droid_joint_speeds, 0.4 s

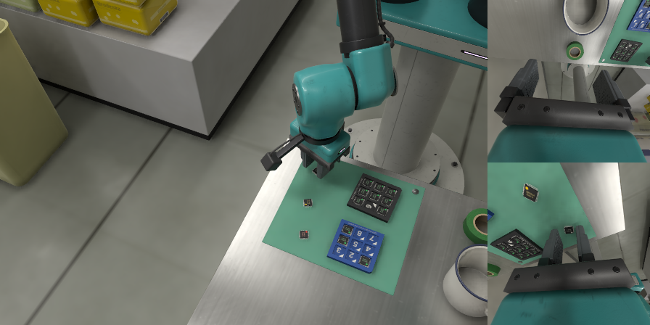R joints -19 53 99 -27 41 57, 634 -58 29, -5 2 -100, -27 -96 0, 26. L joints -6 34 94 -24 57 20, 655 271 200, 0 0 -100, 0 -100 0, 94. Camera 1093 120 710, -47 -36 -81, -52 85 -8

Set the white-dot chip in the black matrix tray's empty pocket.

[0.02, 0.06, 0.01, -0.04, -0.06, 0.03, 0.73, 0.00, 0.00, 0.00, 0.00, 0.00, 0.00, 0.00]
